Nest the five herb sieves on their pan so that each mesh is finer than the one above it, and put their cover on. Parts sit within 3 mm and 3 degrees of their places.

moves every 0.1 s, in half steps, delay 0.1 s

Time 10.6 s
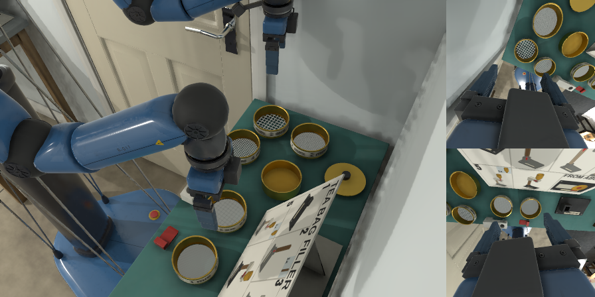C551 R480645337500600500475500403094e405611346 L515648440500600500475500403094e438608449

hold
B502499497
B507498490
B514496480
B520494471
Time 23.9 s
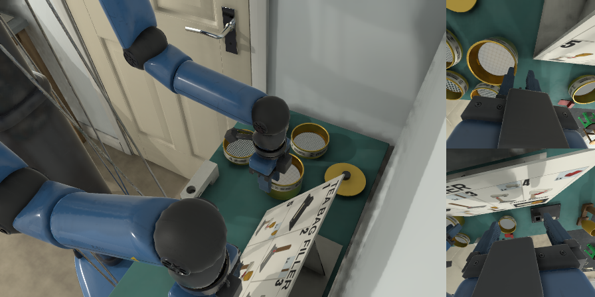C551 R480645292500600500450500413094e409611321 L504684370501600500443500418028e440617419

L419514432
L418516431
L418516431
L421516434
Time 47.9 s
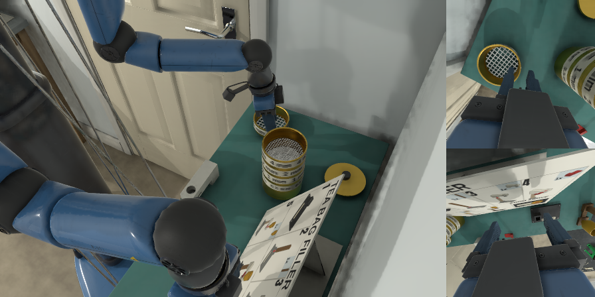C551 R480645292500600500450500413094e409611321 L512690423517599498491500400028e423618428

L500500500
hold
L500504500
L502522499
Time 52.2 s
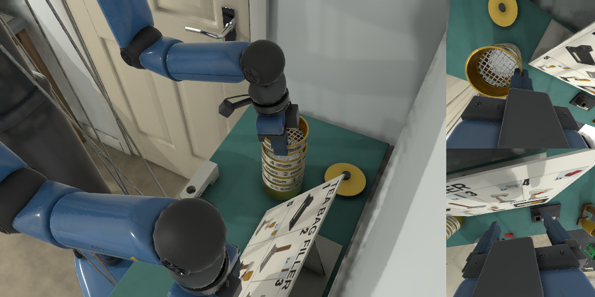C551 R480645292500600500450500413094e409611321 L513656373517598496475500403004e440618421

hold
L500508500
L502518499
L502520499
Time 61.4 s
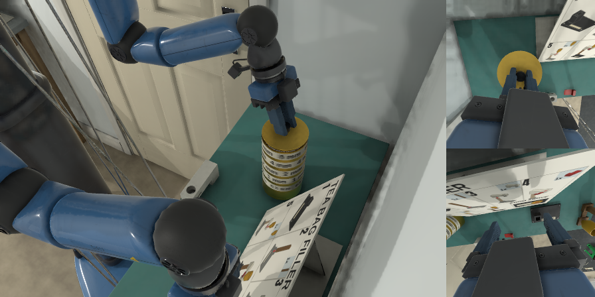C551 R480645292500600500450500413094e409611321 L516652384524594476429500429020e431619427

hold
hold
L499500498500500500522
hold
hold
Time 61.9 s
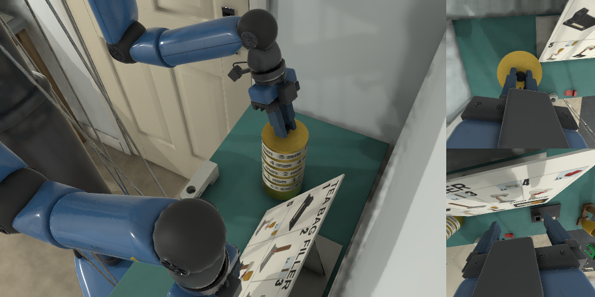C551 R480645292500600500450500413094e409611321 L516653384524594476429500429023e431619428

hold
L498500501
hold
hold
hold
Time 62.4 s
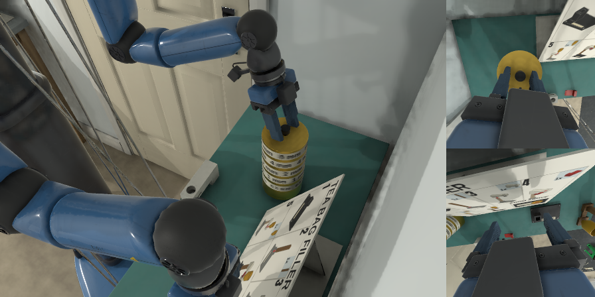C551 R480645292500600500450500413094e409611321 L516653384524594476429500429042e430619428

L500486500
L498470501
L482452510
L461442519
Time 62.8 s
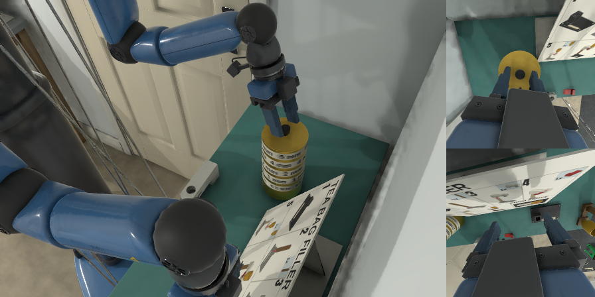C551 R480645292500600500450500413094e409611321 L515647385524594476429500429042e430619428

L436448530
L419462540
L419474540
L430478535
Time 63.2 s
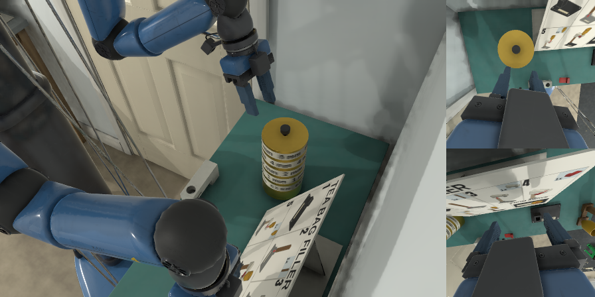C551 R480645292500600500450500413094e409611321 L499638392525594476429500429042e418618433

L450484524
L470492514
hold
L498500501
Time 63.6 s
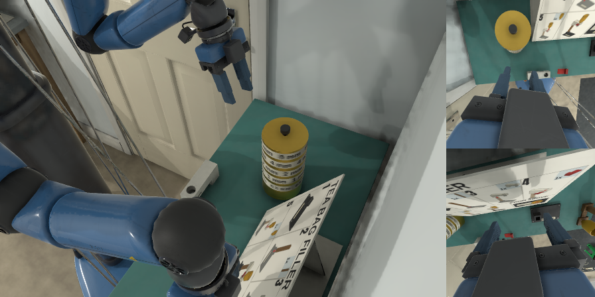C551 R480645292500600500450500413094e409611321 L491635396525594476429500429042e410616435

hold
hold
hold
hold
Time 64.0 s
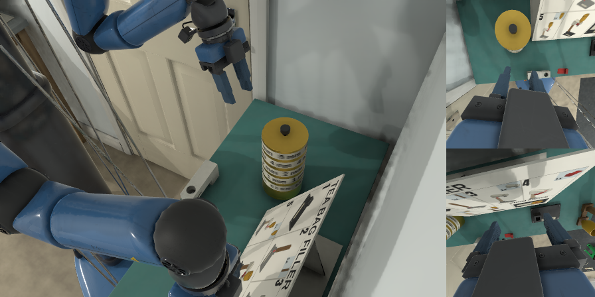C551 R480645292500600500450500413094e409611321 L492635396524594476429500429042e410616435

hold
hold
hold
hold
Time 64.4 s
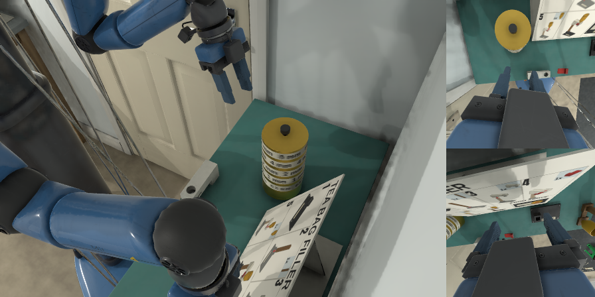C551 R480645292500600500450500413094e409611321 L492635396524594476429500429042e410616435

hold
hold
hold
hold
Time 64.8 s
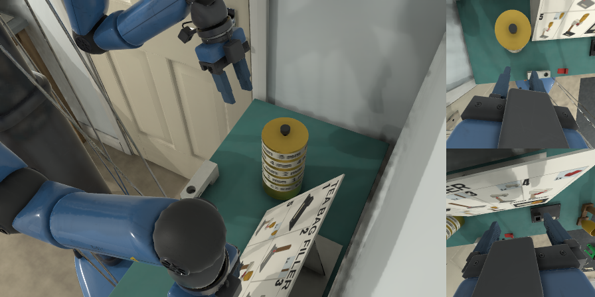C551 R480645292500600500450500413094e409611321 L492635396524594476429500429042e410616435

done
